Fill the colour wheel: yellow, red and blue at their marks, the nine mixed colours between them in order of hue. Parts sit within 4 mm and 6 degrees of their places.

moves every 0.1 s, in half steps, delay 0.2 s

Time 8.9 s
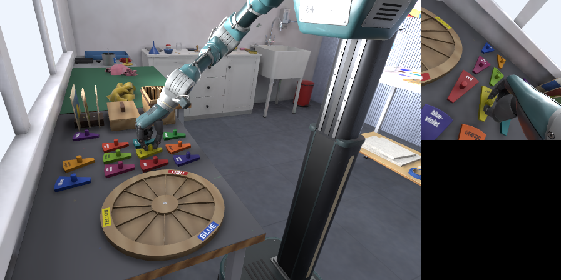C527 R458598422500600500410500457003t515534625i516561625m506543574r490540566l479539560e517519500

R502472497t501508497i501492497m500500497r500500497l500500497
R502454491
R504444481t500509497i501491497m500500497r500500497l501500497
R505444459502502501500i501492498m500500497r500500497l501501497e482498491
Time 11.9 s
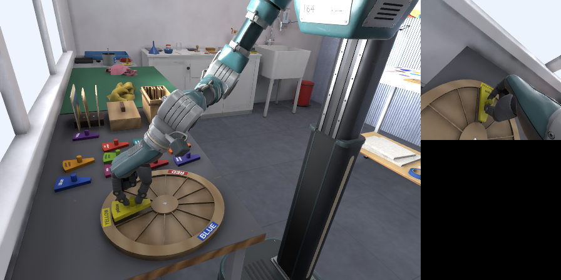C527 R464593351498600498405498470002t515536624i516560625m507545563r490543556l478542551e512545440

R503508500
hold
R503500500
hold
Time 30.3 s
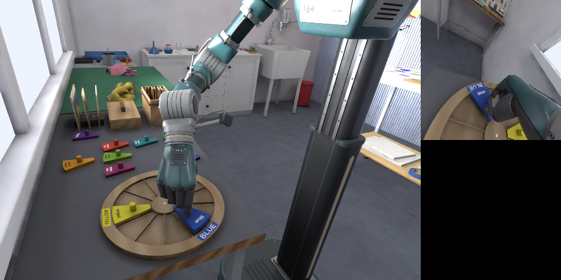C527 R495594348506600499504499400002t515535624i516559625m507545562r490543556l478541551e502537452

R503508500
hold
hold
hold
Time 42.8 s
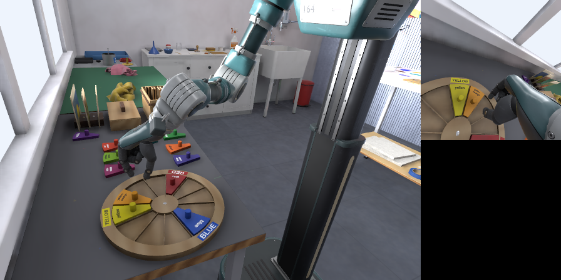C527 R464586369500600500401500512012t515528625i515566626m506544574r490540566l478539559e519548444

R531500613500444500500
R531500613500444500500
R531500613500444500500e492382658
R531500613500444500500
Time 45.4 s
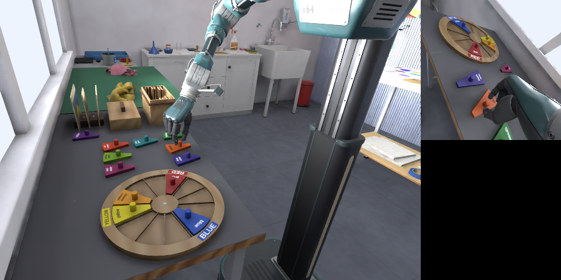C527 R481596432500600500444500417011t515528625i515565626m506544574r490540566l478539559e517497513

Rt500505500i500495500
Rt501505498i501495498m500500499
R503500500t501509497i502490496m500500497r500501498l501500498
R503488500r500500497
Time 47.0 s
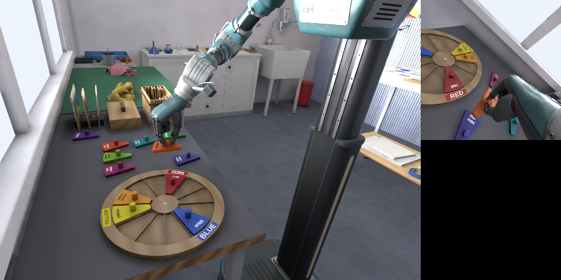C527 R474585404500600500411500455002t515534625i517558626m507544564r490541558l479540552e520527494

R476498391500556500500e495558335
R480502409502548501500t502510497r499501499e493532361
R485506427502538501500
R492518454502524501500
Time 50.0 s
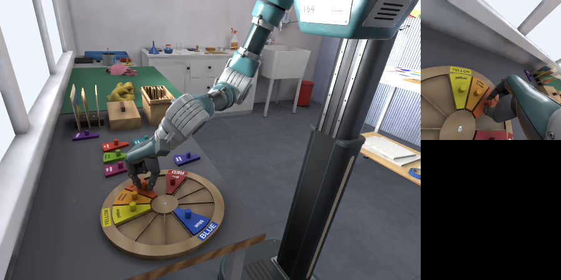C527 R465596370500600502401499517005t515532625i517559626m507545563r490542556l478541551e523549441

Rt500498500i498509499r500499504l501498505
Ri498508499m500499508r501497505l500499504
Ri499501500m499500505r500499505l500499503
Ri500498500m499500504r500499505l500500502
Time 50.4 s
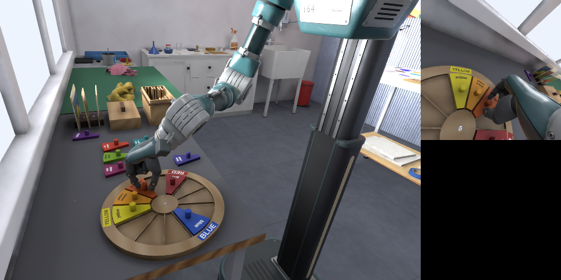C527 R466597370500600502401499517012t515528625i516566626m507544566r490542559l478540553e523549441

R503498500t500500499m500500502r500501503
R504492498i500497500m500500502r500500502l501500502
R504484498i500498500m500500502r500500502
R500468503m500500502l500500502
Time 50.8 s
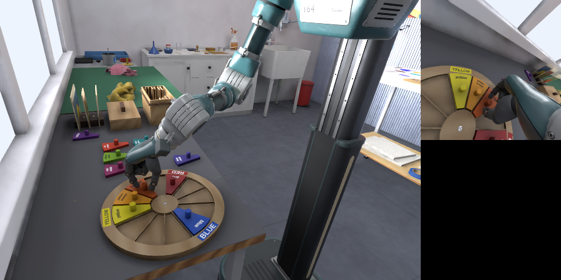C527 R466596370500600502401500517012t515529625i515567625m506544571r490540564l478540557e523549441

R493452510497496500500m500500502r500500501l500500502
R483448527497490500500t500500501m500500502e476490539
R471460546494480501500
R456478570492472501500
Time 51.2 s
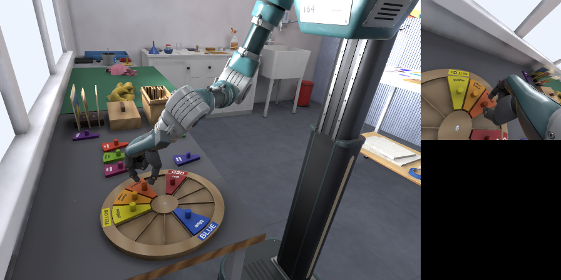C527 R465591370500600501401499516011t515529624i515566625m506543573r490540566l478539559e523549443

R444492590488464499500
R434498606487458498500e473444641
R429500614485452497500e468424645
R425500619485452497500e463406637
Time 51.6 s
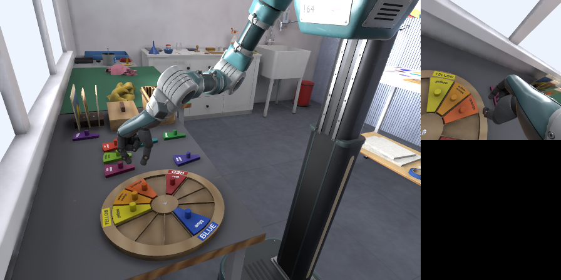C527 R457585383500600496400500498011t515528625i515566625m506543574r490540566l478539559e518545460

R423500617485452497500
R428498611485454497500
R436496597486460495500
R444498586489466494500
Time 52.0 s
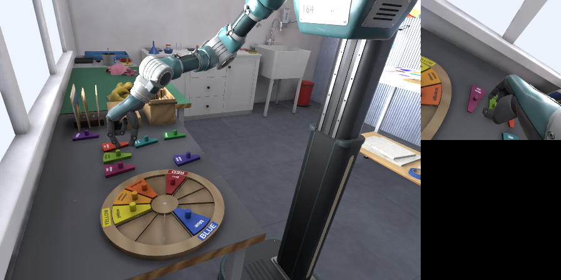C527 R442586406506599487406501466011t515529625i515566625m506543574r490540566l478539559e511527487

R451508573491470496500
R459520562491472496500
R476528539492480497500
R491530518496488499500
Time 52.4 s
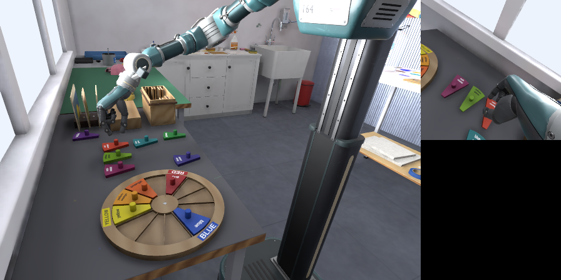C527 R430586424513598482418501443011t515529625i515566625m506543574r490540566l478539559e503513496

R501522506500494500500
hold
hold
hold
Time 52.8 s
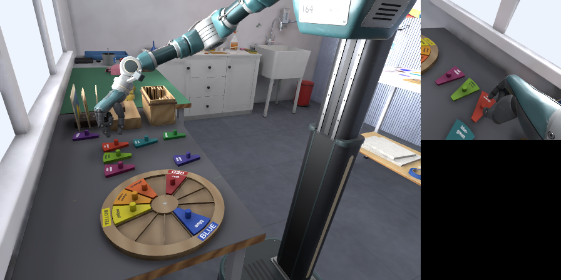C527 R426592430517597480424500435011t515529625i515566625m506543574r490540566l478539559e502516492

hold
R504506498
R505516496
R508526496
R508530493t500504500i500497500
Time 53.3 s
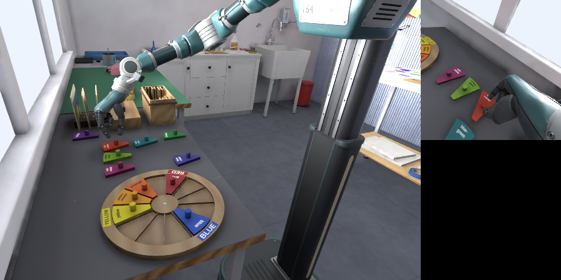C527 R426592430517597481424500435011t515529625i515566625m506543574r490540566l478539559e502516492

R508524493t500506500i501495500
R506514495t500506500i501495500
R504506498t500506500i501494500
Rt500506500i500495500
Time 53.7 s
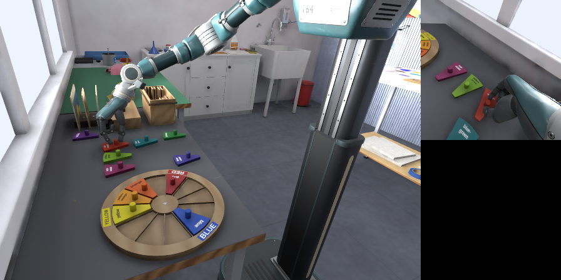C527 R427598429517597481424500435007t515531625i515563626m506543574r490540566l478539559e503519489

Rt500507499i500499499
R503500500t500505498i501495498
R502488501t500509497i501491497m500500497r500500497l501500498
R500472503t500509497i501489497
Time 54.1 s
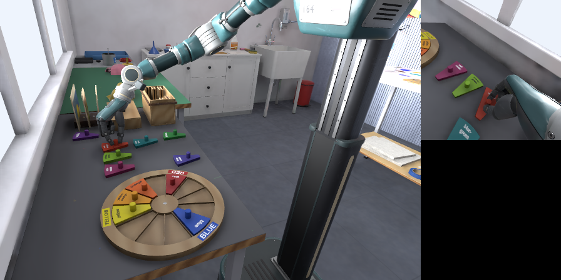C527 R427598429517597481424500435002t516535626i516560626m506544574r490540566l478539559e503519489

R500452503500504500500t500508497i501491497m500500497r500500497l501500497
R507444498500512500500t500505498i501494498m500500497r500500497
R521446481500526500500i501495499m500500497r500500497l500500498e517476535
R538456461500538500500m500500497l500501498e533498527
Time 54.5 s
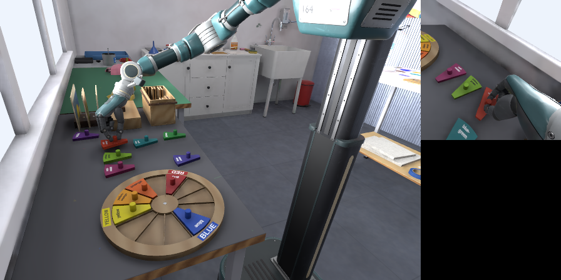C527 R426594429517597481423500436001t515535625i516560626m506544572r490540564l479540557e503517491

R551472448498546499500r500501498e547530510
R554488440498550499500e552556491
R555500439500552500500t501508498i501492498m500500499l500500499
R562500429502560501500i501492497m500500498r500501498
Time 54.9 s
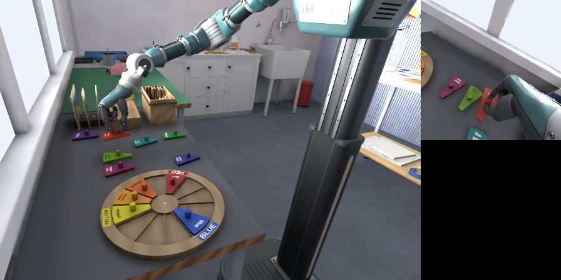C527 R432585423512597477411500455002t515535624i516560626m507544568r490540561l479540555e508516497

R573500417502570501500t501509497i501491497m500500497l500500498
R584500406500580500500t502510497m500500497r500501498l500501498
R592500399500586500500m500500497r500501498
R596500394502588501500m500501498l500501498
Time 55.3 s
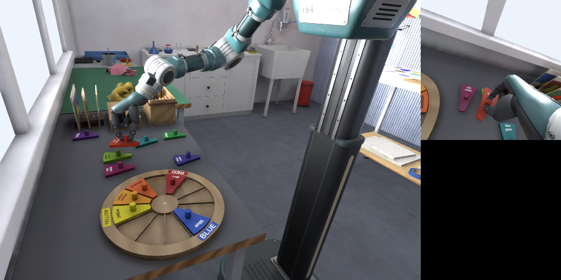C527 R444585409502597474400501494002t515535625i516559625m507544566r490541559l478540554e522534487

R594500393503586500500m500501498r499501498e549554332
R584500403503578500500e514526359
R567504420502564501500e508510382
R552514439500548500500e517506403
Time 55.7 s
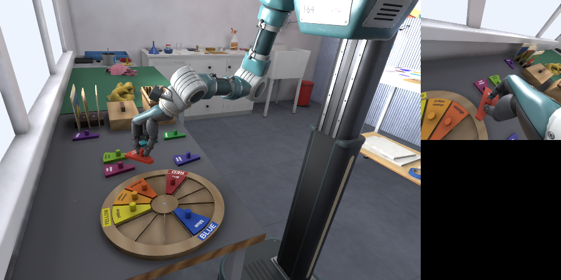C527 R462585389487596477414501551002t515535624i516559626m507545564r490542557l478542551e538552455

R537522460501530498500t501508498i501492498
R521528478501516498500t501506499i501495499m500500501r500500501l501500501
R509530492t501505499m500499503r500499502l501499502
R502526497m500499504r500499503l501499503
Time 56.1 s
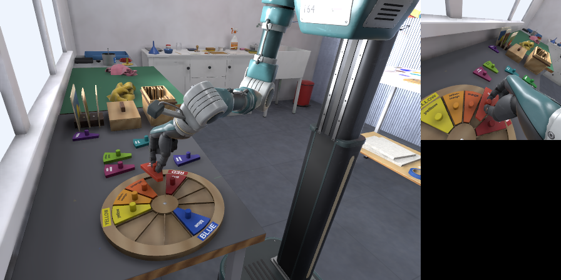C527 R473587377480597484438500578002t515535624i516559626m507545563r490543556l478542551e541553435

hold
R503504500
R503500500
hold
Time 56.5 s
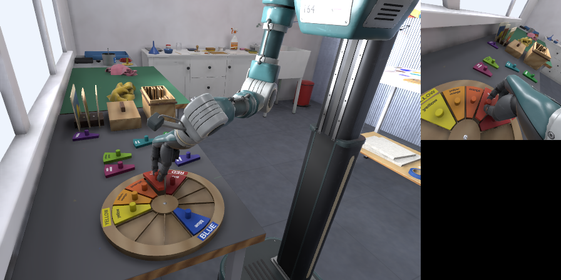C527 R473592376480597484440500580002t515535625i516560626m507544566r490542559l479541553e542553434

Rm500500501r500500501l500499501
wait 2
R502502497503504500500
R505506494507508498500
R505512494507508498500
R504516498
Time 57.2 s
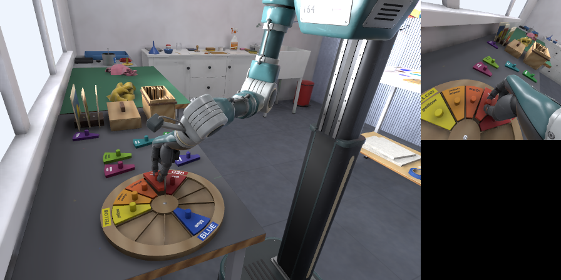C527 R473593376480597486441500581002t515535625i516560626m507544568r490542560l478540555e541553433

R503516502
R502512501
R503508500
hold
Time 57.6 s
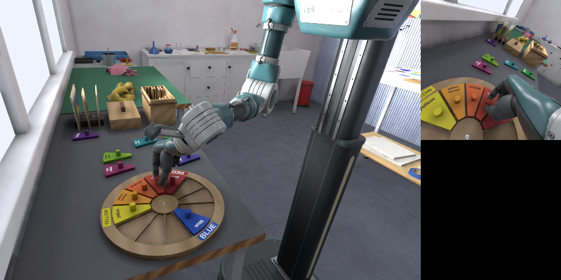C527 R474596376480597488443498582002t515535625i516560626m507544568r490542560l478540555e541553431

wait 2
Rt501507498i501493498r500500499l501501499
Rt501508498i501492497m500500499
Ri501491497m500500498r500501498l501501498
Rt501509497i501490497m500500497r500501498l500501498
Rm500500497r500501497
Rt501505499i501495499m500500499r500500499
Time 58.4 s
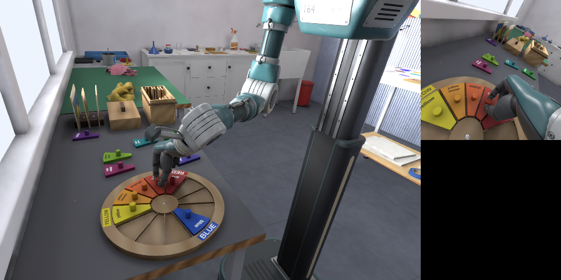C527 R474596376480597488443498582002t515535625i516560626m507544566r490542559l479541553e541553431

Rt500500501i501500500m500500502r500499501l500499501
R501498498t500499500i500501500m500500502l500500501
Rt500498500i500502500l500500501
R501500498t500497499i499502499r500500501
Rt500497500i499503500
Rt500493500i499505500m500500502r500500502l500500502
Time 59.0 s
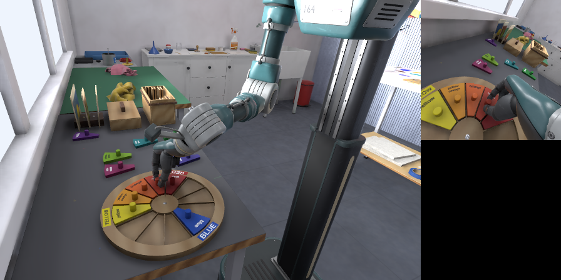C527 R474596376481597488443498582004t515534625i516561626m507544566r490542559l478541553e541553430

Rt500493500i500503500
Rr500500502l501498503
Rt499496500m499500502r500500502l501498503
Rt499500500r500500502l500499502
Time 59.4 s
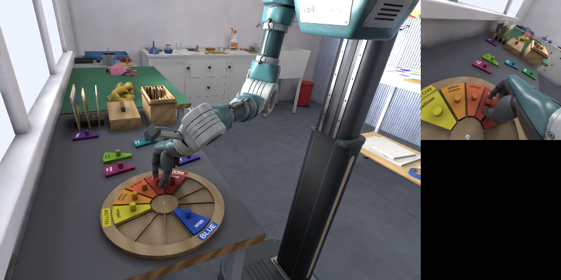C527 R474596376480597488443498582011t515529625i515565626m507544568r490542560l478541555e541553430

R503498500t500501500m500500502r500500502l500500502
R502492501t500502500m500500502r500500502
R502484501m500500502r500500502l501500502
R498470503m500500502
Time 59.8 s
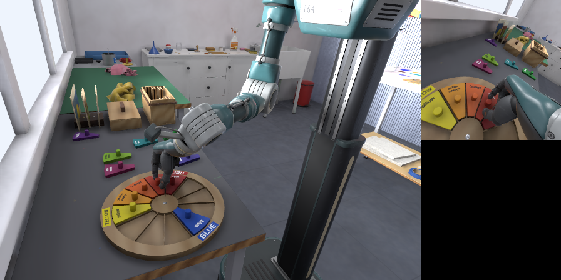C527 R474596376480597488443498582013t515527625i516566626m506544570r490541563l478539558e541553430

R492452504501498498500m500500502r500499501
R474448515504498495500m500500502r500499501e469496505
R447460531507494490500e450492510
R419478549509492487500m500500502e434488516
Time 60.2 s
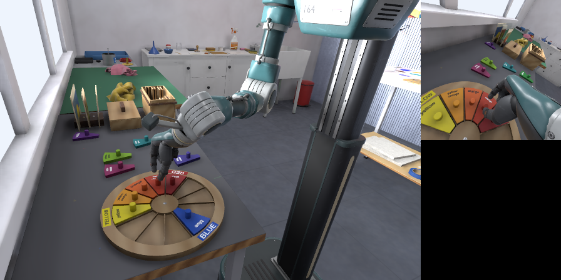C527 R472589376481598489443499582012t515528625i516566626m506544572r490541565l479539559e541553431

R398490561510490483500m500500501r500500501e423484517
R395502564511490481500e423480517
R406514557512492484500e431478513
R432524542508494489500
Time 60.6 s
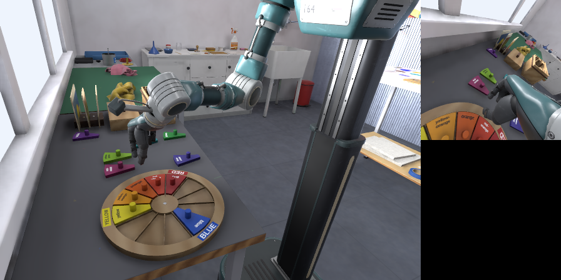C527 R455585387492600494438499579012t515528625i516566626m506544574r490541566l479539559e529551433

R461530526505496494500
R484524511502498497500
R498512503
R500502500
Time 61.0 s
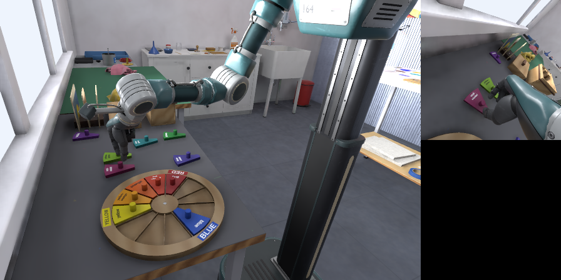C527 R443591395500600500435500576012t515528625i516566626m506544574r490541566l479539559e518547435

hold
hold
hold
R501506498
R498516499
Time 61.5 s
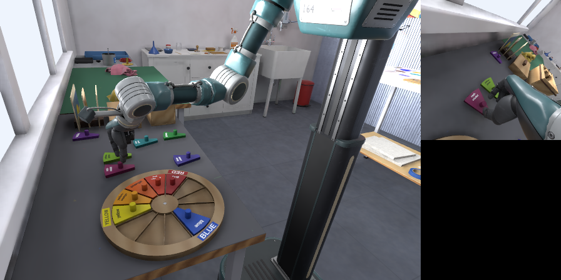C527 R442592395500600500435500576012t515528625i516566626m506544574r490541566l479539559e518547435

R498526499
R501528498t500503500i500497500
R503524500t500505500i500495500
R503516500t500505500i500495500
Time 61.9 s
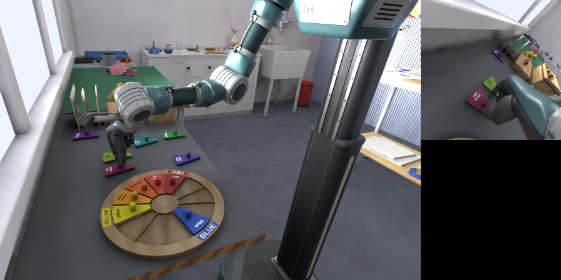C527 R442596395500600500435500576012t515528625i516566626m506544574r490541566l479539559e518547435

Rt500505500i500494500
Rt500505500i501494500
Rt499500500i501494500
R504498498t500503499i501496499
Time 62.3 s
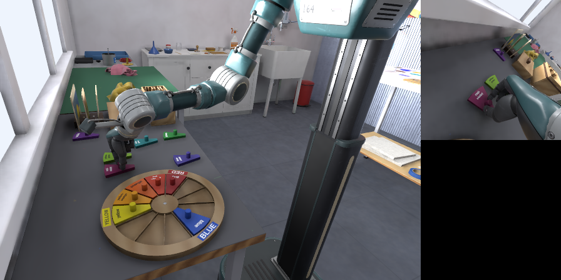C527 R442598395500600500435500576004t515533625i515560626m506544574r490541566l479539559e518547434

R504488498t500508497i501492497m500500498r500500498l500500498
R504472498500498500500t501511496i501492496m500500497r500500497
R504452498500494500500t501512497i501491497m500500497l501500497
R507444498500486500500m500500497r500500497
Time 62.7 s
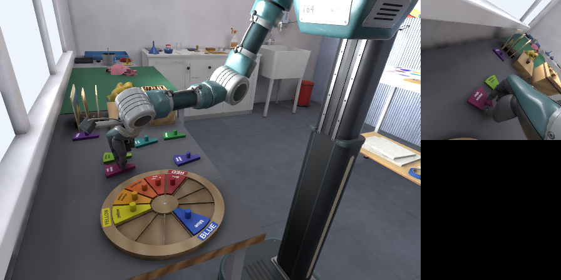C527 R442597395500600500435500576003t515533624i516558626m506544573r490541565l479540558e518547434

R514446495500472500500t501510497m500500497r500500497l501501498
R523456492502456501500i502490497m500500497l500500498e502502554
R532474487502436501500m500500497r500500497l500500498
R537488483500422500500
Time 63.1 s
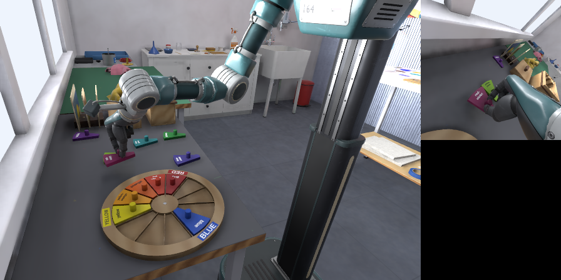C527 R443587394500600500425500566002t515535624i516559626m507544569r490540562l479540556e518548438

R543498482500412500500t501509498m500500497r500501497l500501498
R544498480500408500500e502480601
R544500480500406500500e490468602
R544500480498406499500m500500497r500501498l500501498e479460596
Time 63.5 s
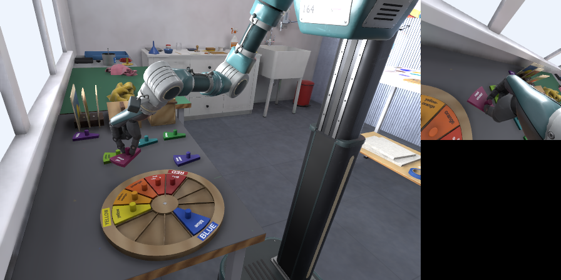C527 R451585391500600501402500517002t515534624i516559626m507544566r490541559l479540553e520547454

R545500479498406499500e470454587
R544498478497404500500
R544498478497404500500t502509497m500501499r499501499
R544498480498406499500
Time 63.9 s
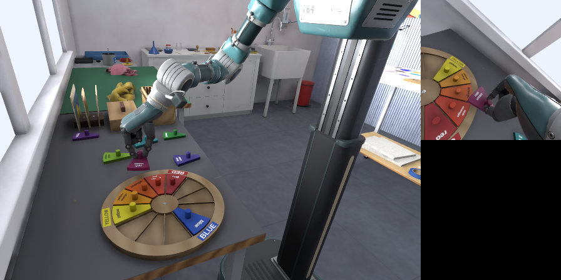C527 R460585387500600501411500454002t515534625i516559626m507544563r490542557l478542551e517540472

R544498480498406499500
R543498479498404499500
R543498479498404499500
R541498478500406500500
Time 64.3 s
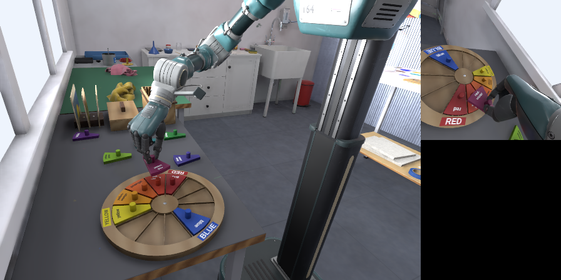C527 R469585383500600500459500409003t516534624i516559626m507545563r490542556l478542551e507529482

R544498478500406500500
R544498478498404499500
R544496478500404497500
R544496478501406498500
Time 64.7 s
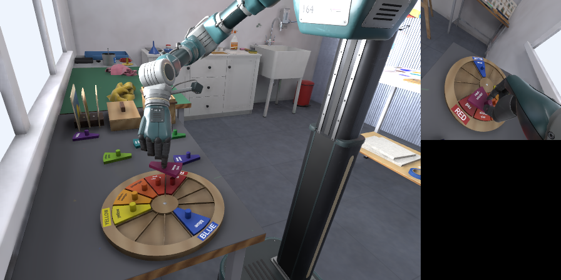C527 R478585380499600500523501403003t516534624i516559626m507545563r490542556l478542551e495521479

R544498478500408500500
R541500481500414500500
R535502483500426500500
R527506487500442500500
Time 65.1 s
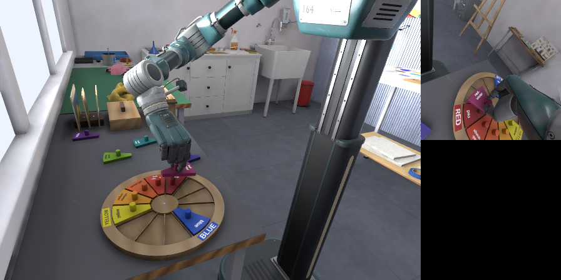C527 R486585376500600500577500436003t516534624i516559626m507545563r490542556l478542551e489521466

R519518491500462500500
R514526495502478501500
R507530498503490500500
R503528500
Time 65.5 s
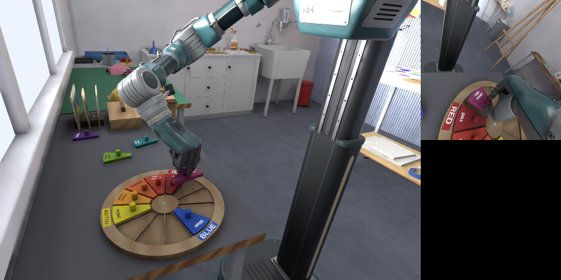C527 R491587374500600499595500468003t516534624i516559626m507545563r490542556l478542551e486522455

R503520500500500500500
hold
hold
hold
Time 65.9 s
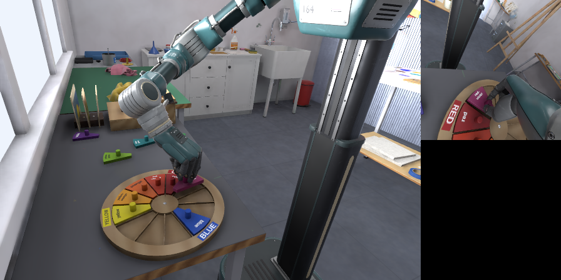C527 R491592373500600500596500471003t516534624i516559626m507545563r490542556l478542551e487524452

hold
R501502498501502498500
R501506496504504495500
R502514497
R502520497
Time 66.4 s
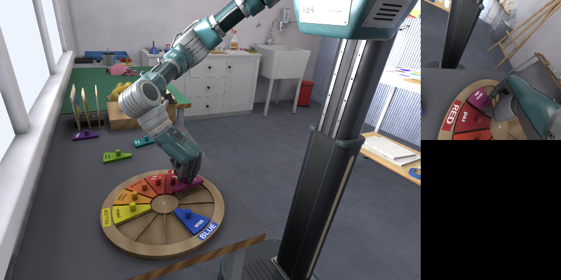C527 R491592373501600501595499470003t516534624i516559626m507545563r490542556l478542551e487524452

R503520500
R503514500
hold
R503502500
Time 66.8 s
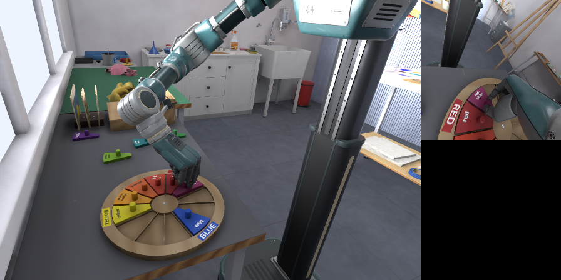C527 R491596373503600502595498469003t516534624i516559626m507545563r490542556l478542551e488525450

hold
hold
hold
Rt501505499i500495498
Rt500501500i500500501
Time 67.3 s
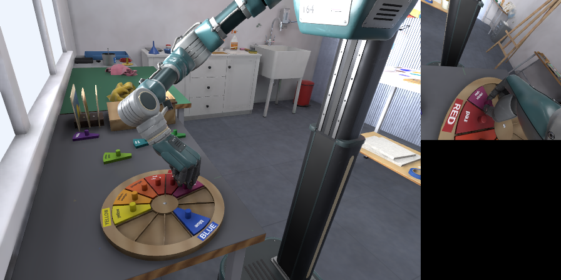C527 R491597373503600501595498469003t516534625i516559626m507545563r490542556l478542551e488526450

R503498500t500499500i500501500
Rt500498500i500502500
Rt500498500i500502499
Rt500497500i500503500
Rt500496500i499505500m500499504r500500503l500498502
Rr500499504l501497503
Rm500499508r500498507l501498505
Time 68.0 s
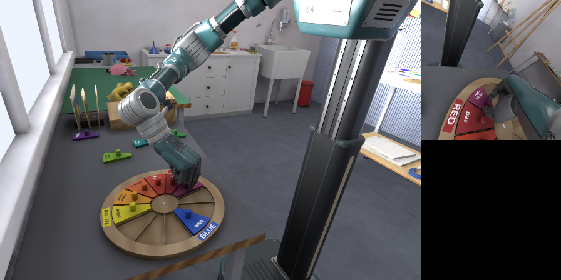C527 R491596373502600502595498469007t516531625i516561626m507545563r490542556l478542551e488526450

Rm500500505
Rm499500504r500500504l500500502
Rm499500502r500500502l500500502
Rm500500502r500500502
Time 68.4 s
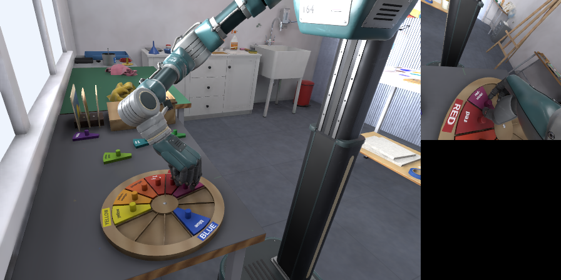C527 R491596373502600502595498469012t516528625i515566626m507544570r490541562l479539556e488526450

Rm500500502
R501494498m500500502r500500502l501500502
R501484498m500500502
R499468502500502500500
R495452506500506500500l500500501
